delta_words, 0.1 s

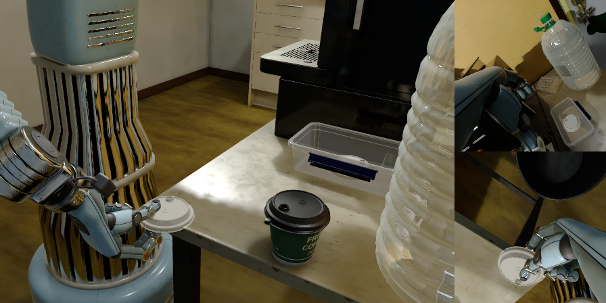R -105 397 576, 61 0 79, -1 100 0, 17, tips 17 72 127, 25 106 127, 7 106 127, -9 63 72, -21 61 63. L 81 -41 888, 0 100 0, -85 0 52, 108, tips 16 -23 126, 25 -155 127, 6 -155 127, -11 -156 122, -28 -156 103. Camera 410, 2 43 90, 100 -4 0

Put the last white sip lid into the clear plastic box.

R right 0 close 6t500502499i500495500m500495500r500500500l501500500 L right 0
